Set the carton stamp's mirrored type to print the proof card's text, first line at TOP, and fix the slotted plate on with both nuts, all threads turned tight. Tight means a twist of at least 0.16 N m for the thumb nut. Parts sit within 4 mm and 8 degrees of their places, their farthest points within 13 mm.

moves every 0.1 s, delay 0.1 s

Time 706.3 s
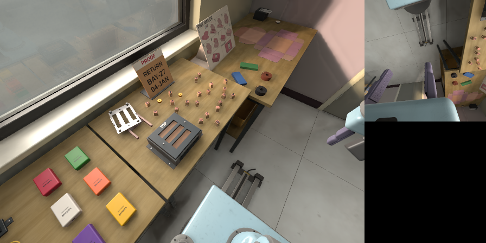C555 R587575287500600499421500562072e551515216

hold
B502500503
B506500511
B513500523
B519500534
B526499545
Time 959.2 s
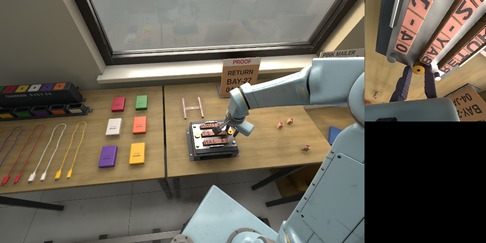C555 R553638333500600500426500568027e572529279

R505500501500549500500
R506500500500556500500
R506500499500560501494
R506500498500559501500
R505500497500552500500e490498497
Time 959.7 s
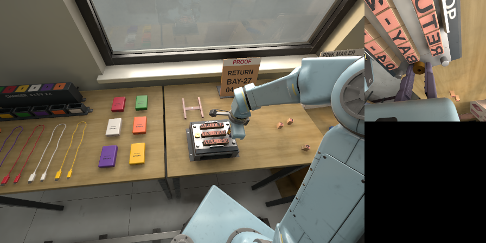C555 R556638333500600500526500597021e563528278

R504500497500545500510
R503500498500527500506
R502500500500506500500
R499500503500482500500
R497500504500463500500
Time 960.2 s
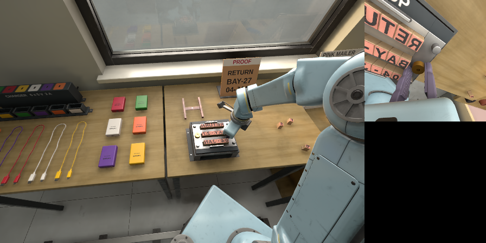C555 R557638332500600500560500580027e561527278

R495500503500451500500
R494500502500443500500
R493500501500442499500
R493500500500441499500
R494500499500447500500
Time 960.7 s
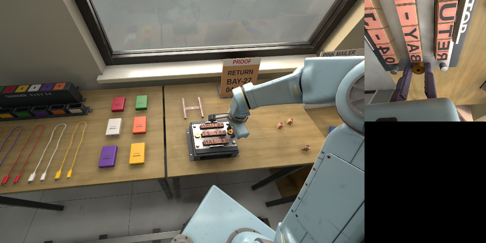C555 R553638333500600500456500590027e568529279

R496500499500456500491
R498500498500474500500e510502501
R500500498500493500500
R502500500500518500492
R504500501500537500500
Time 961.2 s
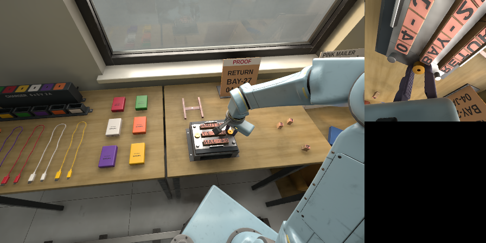C555 R553638333500600500431500572022e571529279

R505500501500550500500
R506500500500557500504
R506500498500559500500
R506500497500558501500
R505500497500554501500e490498497
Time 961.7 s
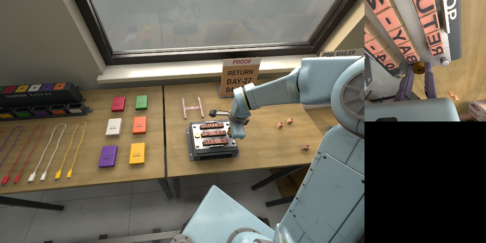C555 R555638333500600500515500599022e565528278

R504500497500544500500e492498498
R502500498500526500500
R501500499500509500500
hold
hold
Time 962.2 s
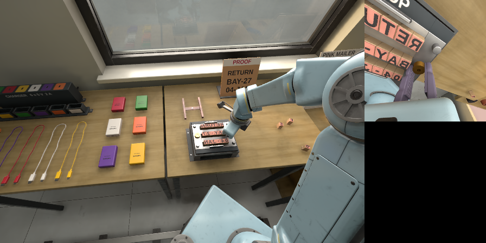C555 R556638332500600500564500577022e561527278

R501500500500500500510
R502500501500497500505
R500500503500481500500
R497500504500463500500
R495500503500451499500
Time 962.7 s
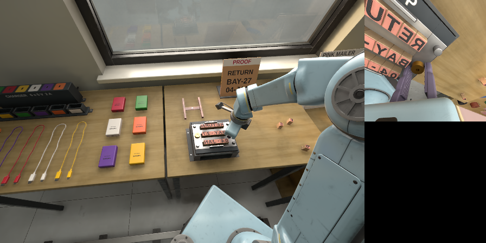C555 R557638333500600500548500588027e562527278

R494500502500444499500
R493500501500441500500
R493500500500442500500
R493500499500447500500
R494500498500456499492
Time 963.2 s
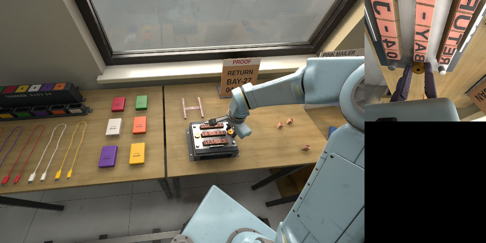C555 R553638333500600500448500585027e568529279

R498500498500473499500
R501500499500493500500e506501500
R503500500500518500492
R505500501500537500500
R505500501500550500500
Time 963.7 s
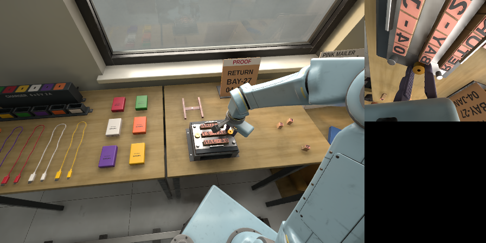C555 R553638333500600500436500577022e571529279

R506500500500557501504
R506500498500560501500
R506500497500559500500
R505500496500553500500e489498497
R504500496500545500510
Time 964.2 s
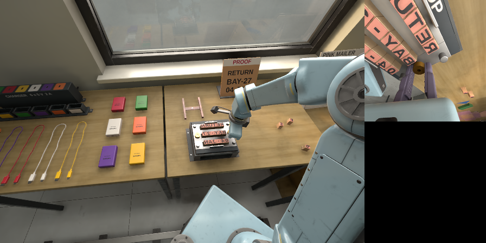C555 R556638333500600500543500590022e562527278

R503500498500527500505
R501500501500507500500
R500500502500483500500
R498500503500463500500
R495500503500450500500
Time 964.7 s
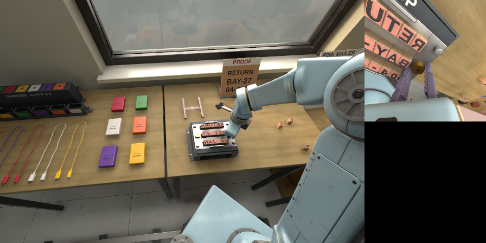C555 R557638333500600500547500588027e562527278

R494500503500444500500
R493500502500442499500
R493500500500443499500
R493500499500447500500
R496500498500455500492e515503501
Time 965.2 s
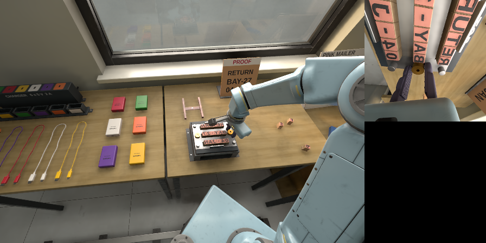C555 R553638333500600500440500580027e569529279

R498500498500473500500
R500500498500494500500
R502500500500518500492
R504500501500537500500
R505500501500550500500
